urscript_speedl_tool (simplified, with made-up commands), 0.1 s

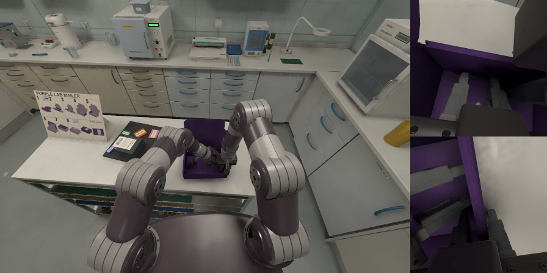R 111 776 408, 0 100 0, 100 0 5, 28. L 92 795 459, 67 74 4, 5 1 -100, 30. Base. Camera 816, 0 77 63, 100 0 0

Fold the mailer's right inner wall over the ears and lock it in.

right: speedl(in_tool([0.003, 0.003, -0.045, 0.00, 0.00, 0.00]), a=5)
right: rq_move(180)
left: speedl(in_tool([0.000, 0.000, 0.000, 0.00, 0.00, 0.00]), a=5)
left: rq_move(174)
set_base([0.000, 0.000, 0.00])
